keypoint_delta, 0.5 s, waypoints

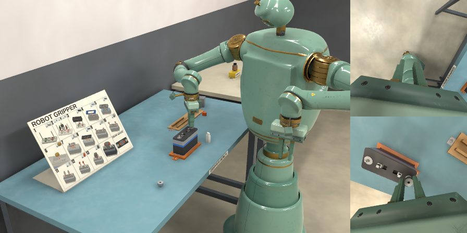R 61 730 1544, -1 100 1, -16 -1 99, 22. L 374 659 1117, -1 100 0, -85 0 53, 23. Base. Camera 845, -1 41 91, 100 2 0

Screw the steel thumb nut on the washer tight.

R500500500468500521531501478 L500500500 B500500500
